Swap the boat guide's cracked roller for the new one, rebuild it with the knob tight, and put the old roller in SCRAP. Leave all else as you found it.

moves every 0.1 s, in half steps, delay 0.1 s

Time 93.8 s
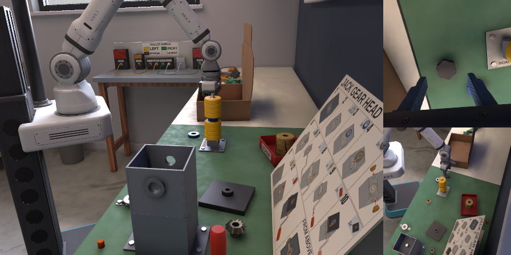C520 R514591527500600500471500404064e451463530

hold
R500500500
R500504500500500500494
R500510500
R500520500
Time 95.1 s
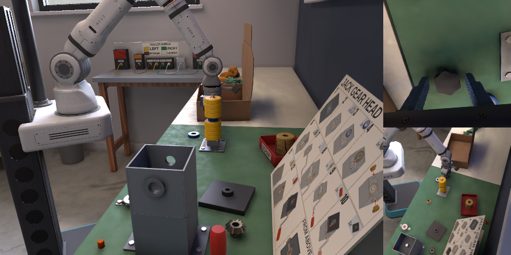C520 R514604527500600500471500404058e459470530

R500500500500500500460
R500500500500500500460
R500500500500500500460
R500500500500500500460
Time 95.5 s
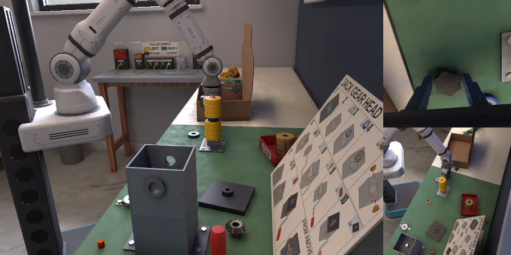C520 R514604527500600500471500404045e459470530

R498500499500500500460
hold
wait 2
R499472497
R496442494500502500500
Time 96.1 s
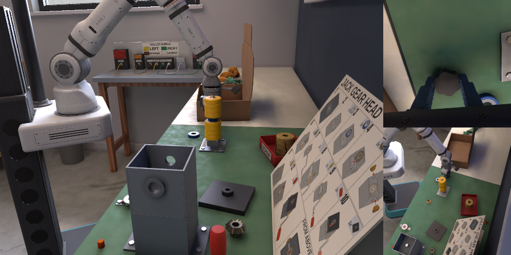C520 R514604527500600500471500404039e459470530

R486416481500504500500
R478408469500506500500
R473402461500508500500
R470400457500510500500
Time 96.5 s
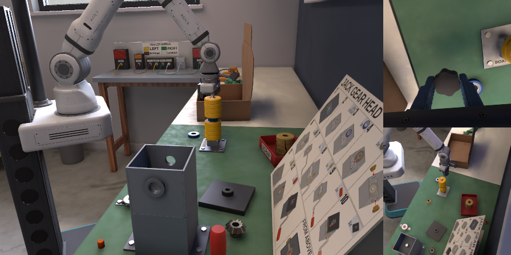C520 R512589524500600500469500405039e449461528

R472404453500510500500
R478410449499510502500
R490422442499510502500
R504432432499510502500
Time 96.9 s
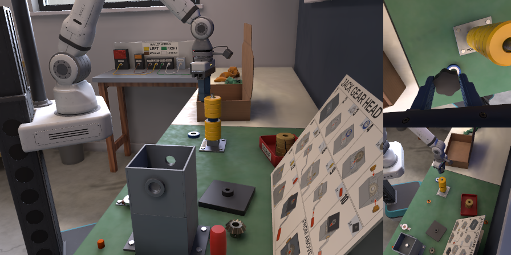C520 R507569514500600500462500407039e434452526

R520448422500510500500
R529462417500510500500
R528476429500508500500
R521484450
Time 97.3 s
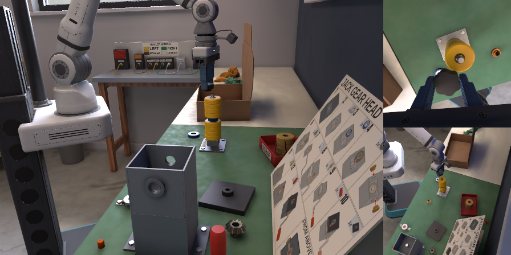C520 R510558499500600500456500410039e432452521

R512492477498502499500
R503498493
hold
hold
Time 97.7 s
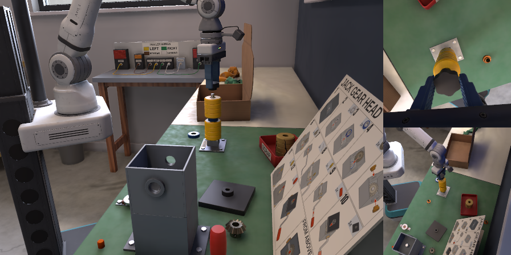C520 R513556492500600500453500412039e434453518

R500508500
R500518500
R500522500
R500518500
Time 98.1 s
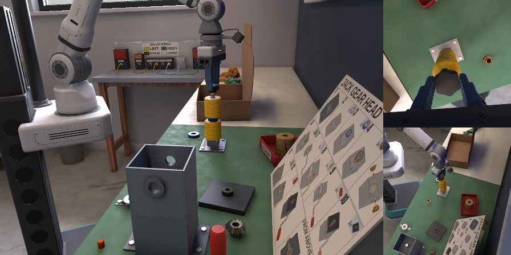C520 R512558492500600500453500411039e435453518

R500512500
R500508500
hold
R500504500
hold
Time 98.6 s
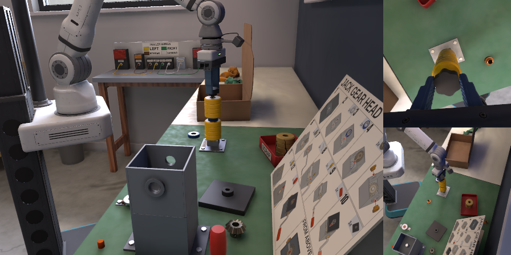C520 R512560492500600500453500411039e436454517

hold
R500504500500546500500
R500504500500592500500
R500504500500616500500
R500504500500618500500
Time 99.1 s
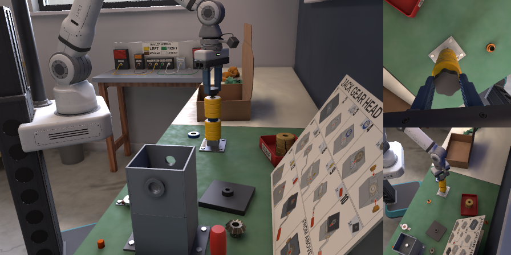C520 R512560492500600500422500437039e436454517

R500504500500618500500
R502504501501618498500
R502504501501618498500
R502504501501620498500
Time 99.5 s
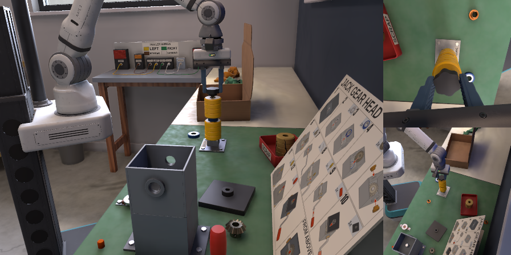C520 R512560492500600500401500515039e436454517

R502504501501620498500
R502504501501618498500
R502504501501618498500
R503504499501618498500
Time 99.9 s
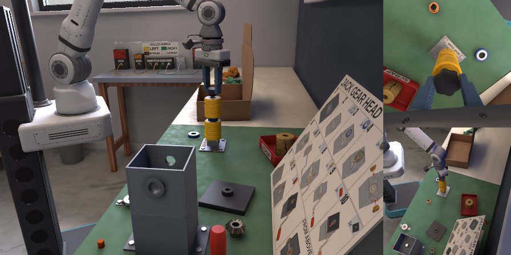C520 R512561492499600500445500584039e436454517

R503504499499618497500
R503504499499618497500
R503504499499620497500
R503504499500620500500
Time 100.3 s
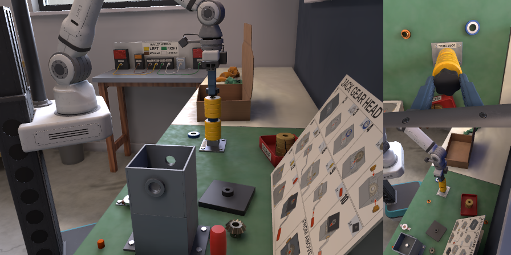C520 R512561492500600500525500597039e436454517

R503504499500618500500
R503504499498618499500
R503504499498618499500
R503504499500618500500
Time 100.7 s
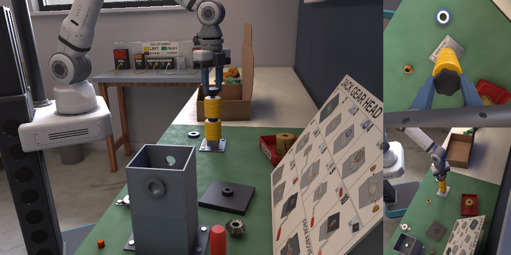C520 R512561492500600500589500546039e436454517

R501504498500618500500
R501504498498620499500
R501504498500620500500
R501504498500618500500
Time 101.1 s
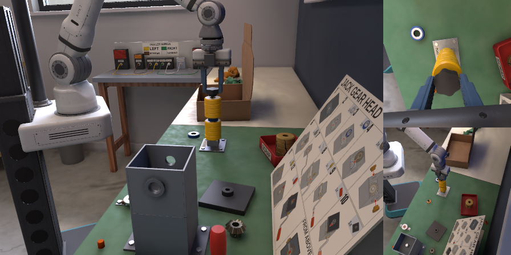C520 R512561492500600500594500465039e436454517

R501504498500618500500
R501504498500618500500
R501504498498618499500
R501504498498612499500
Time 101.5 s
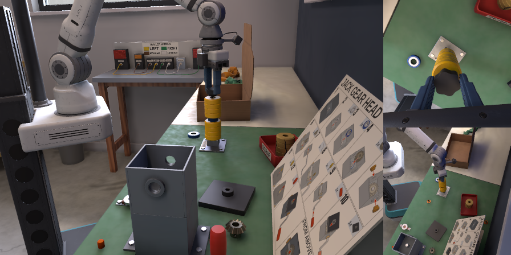C520 R512561492500600500537500407039e436454517

R501504498500584500500
R500504500500550500500
R500504500498522499500
hold
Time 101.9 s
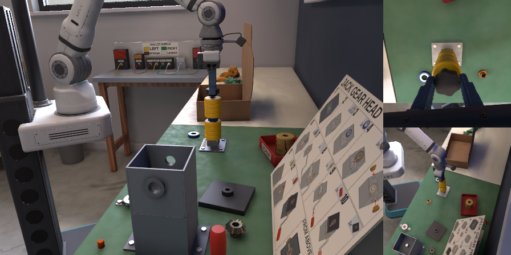C520 R512561492500600500487500401039e436454517

hold
R500504500500502500510
hold
hold
hold
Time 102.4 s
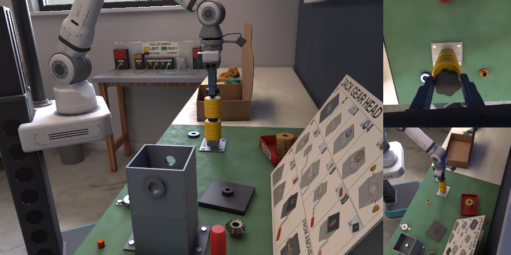C520 R512561492500600501485500401046e437454517

R500498500498492499500
R500498500500454500500
R500500500500410500500
R501500498500388500500
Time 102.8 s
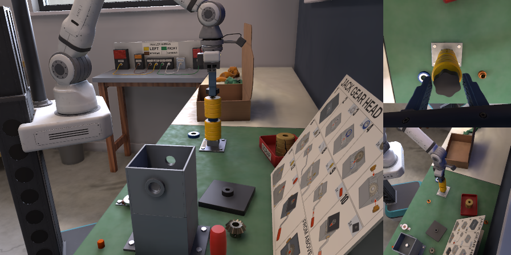C520 R513561492500600500497500400049e436454517

R500500500500384500500
R500498500500384500500
R500500500500382500500
R500500500500382500500
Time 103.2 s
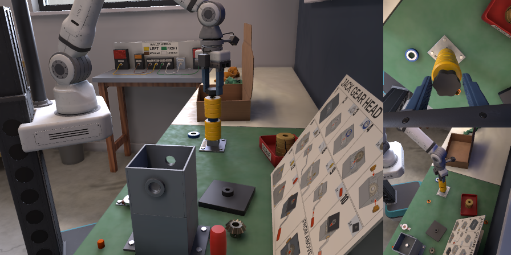C520 R513561492500600500571500429049e436454517

R500500500500382500500
R500498500500384500500
R500498500500384500500
R500500500499384502500
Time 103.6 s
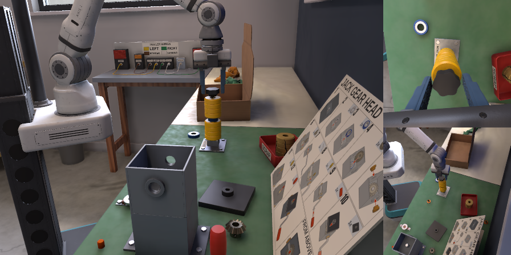C520 R513561492500600500600500505049e436454517

R500500500499382502500
R500500500500382500500
R498500499500384500500
R498500499500384500500
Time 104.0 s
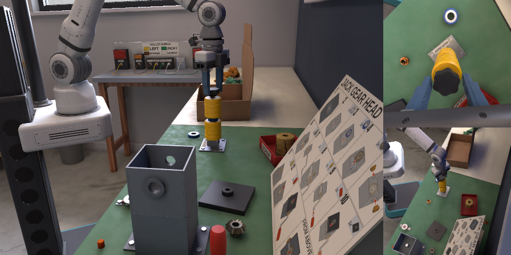C520 R513561492500600500563500578049e437454517

R500500500500382500500
R500498500500382500500
R500498500500384500500
R500498500498384499500
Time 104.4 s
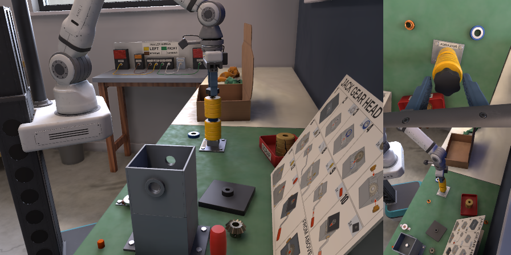C520 R513561492500600500484500599049e436454517

R500500500498382499500
R500500500500382500500
R500500500499384502500
R500500500499384502500
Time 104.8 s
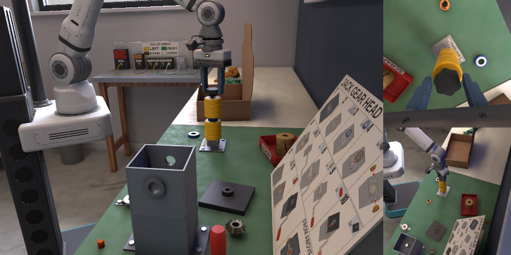C520 R513561492500600500416500555049e436454517

R500500500500382500500
R500500500500382500500
R498500499500384500500
R500498500500384500500
